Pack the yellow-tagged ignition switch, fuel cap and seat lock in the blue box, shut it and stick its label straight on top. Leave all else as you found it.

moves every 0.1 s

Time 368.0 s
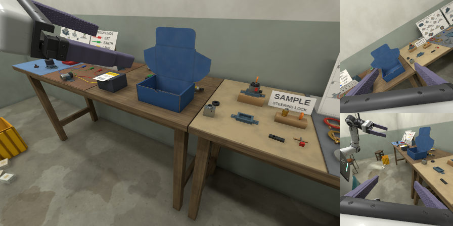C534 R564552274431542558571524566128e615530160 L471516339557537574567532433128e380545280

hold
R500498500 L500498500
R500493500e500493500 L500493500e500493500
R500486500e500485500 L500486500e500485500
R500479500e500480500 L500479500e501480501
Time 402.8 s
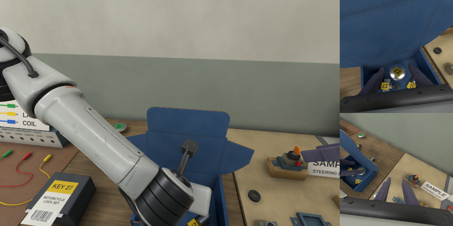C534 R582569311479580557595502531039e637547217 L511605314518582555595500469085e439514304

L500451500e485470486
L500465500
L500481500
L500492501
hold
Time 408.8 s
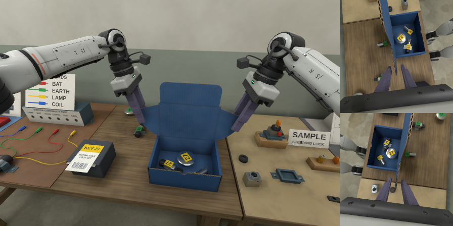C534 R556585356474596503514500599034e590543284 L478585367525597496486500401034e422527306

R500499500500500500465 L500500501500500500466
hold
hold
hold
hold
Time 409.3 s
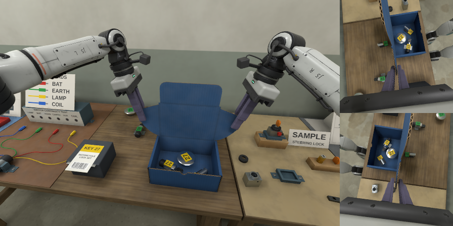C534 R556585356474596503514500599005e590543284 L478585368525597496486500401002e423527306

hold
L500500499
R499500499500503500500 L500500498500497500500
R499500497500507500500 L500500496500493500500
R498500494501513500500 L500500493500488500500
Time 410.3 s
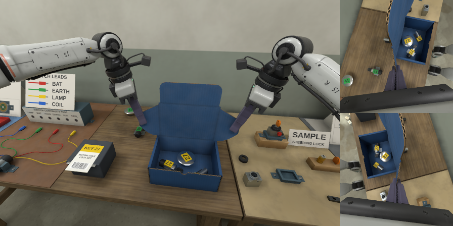C534 R555585351477596514551500586002e599549279 L478585362525597507525501403002e411523301

R494500492499519500500 L504500491499481500500
R493500493500519500500e502508498 L504500491500481500500
R493500493500519500500 L505500492500481500500
R492500493499519500500 L506500492499481500500
R492500494500519500500 L506500493500481500500
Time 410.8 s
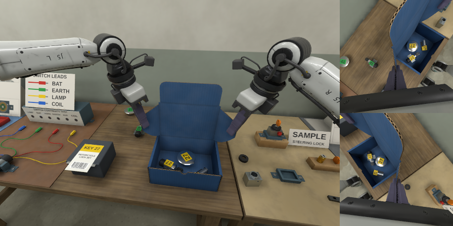C534 R551584347484596522581500559002e601552278 L480585357520597516561501421002e408519299

R491501494500518500500 L506500492501481500500
R491501494501518500500 L507501493501481499500
R491501494502519500500e501495500 L507501493502481499500
R491502494503518500500e503494499 L507501493503481499500
R491503494503518500500 L507502493504482498500
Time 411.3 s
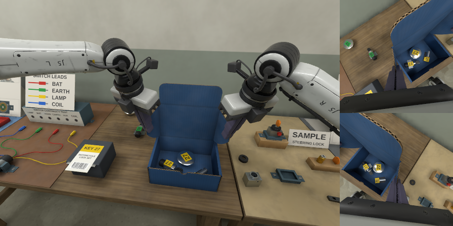C534 R546585344494595531596498527002e601552277 L484586352514595527585502447002e409515298

R490503494504518501500 L508503493504482498500
R490504494505517501500 L508503493505482497500
R490505494507517501500 L507504493507483497500e506491499
R491506494509516501500 L507505492508484496500e507490499
R491507494510514501500 L506506492510485495500
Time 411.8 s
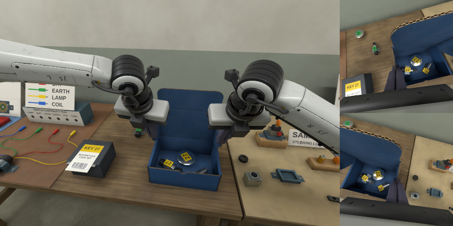C534 R541587341503590543600498497002e599556278 L488588349509591541597502474002e412511297

R492508494512513501500e503503498 L506508492512486495500
R495511493514510501500e505503496 L504510492513490496500
R497512493515506500500e506507494 L501511492514494497500
R498512493515503499500e508507493 L500512493515497497500
R499512493514501498500e508502494 L500511494514498498500
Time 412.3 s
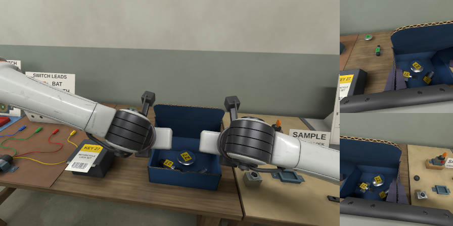C534 R539593338511575566598502481002e602559275 L489593345508575566599498490002e415512299

R500508495509500499500e505501496 L500507495509499499500
R500505497504500499500 L500503497504500499500
R500502498501500500500 L500501499501500500500
hold
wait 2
R500501499500500500520
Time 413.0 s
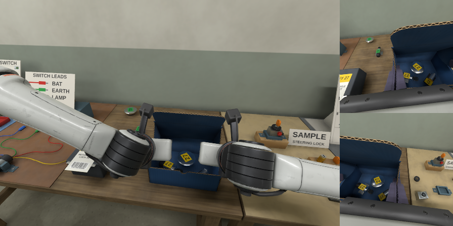C534 R539595336512568572598503482002e604559274 L489595343509568572599497490002e417514300

hold
hold
R499500500
R499499500
R499495496e501491502
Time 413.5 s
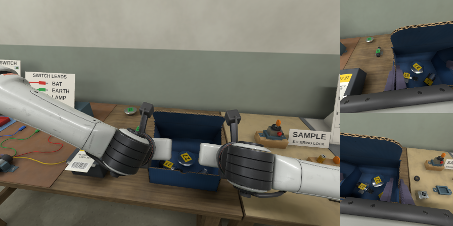C534 R538595336512568572598502482022e604559274 L489595343509569572599497490002e417514300

R499489490e502482503
R498481482499498500500e505477502
R497473476498495499500e507470501
R498467477496490498500e511468496
R499463481495486498503e515472490
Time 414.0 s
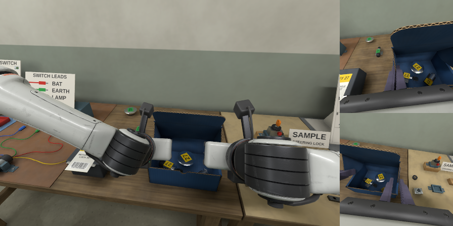C534 R537583327507570571599501490022e607546274 L490595343509569572599497490002e417514300

R500460487495483497500e519475486
R501458493495482497507
R502459500496482497500
R501461504498481496512
R499463508500481497500
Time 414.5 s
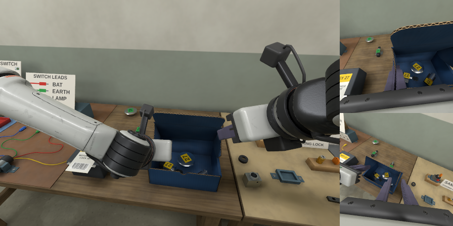C534 R538564323490575566598496520034e616535266 L489596343509569572599498490002e417515301

R497466510500481497505
R495470513501481497500
R493474515502481497505
R492480517503482497500
R491484518503482498505
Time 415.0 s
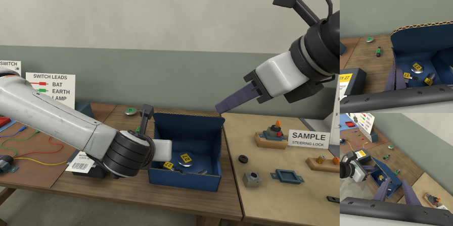C534 R535547331470575559582489556044e616532265 L489596343509569572599498490002e417514301

R488489519503481498500
R486494520504481497500
R485500520504482497500
R484504518504482498500
R481510516504481498500
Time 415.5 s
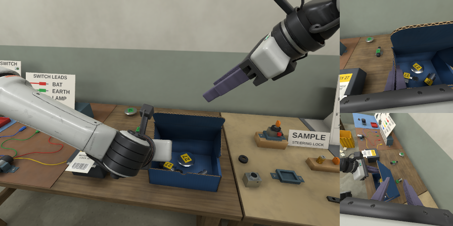C534 R527544341454574550557482580049e611534271 L489596343509569572599498490002e417514301

R479516514504481497500
R478522509504483497500
R478526502503485498500
R482525494502489498500
R487523487501493499500
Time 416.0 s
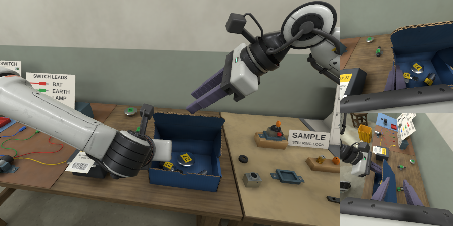C534 R516556344444574538530475592049e605541276 L489596343509569572599498490002e417514301

R493522484
R497523485
R498523488
R499521492
R499515496
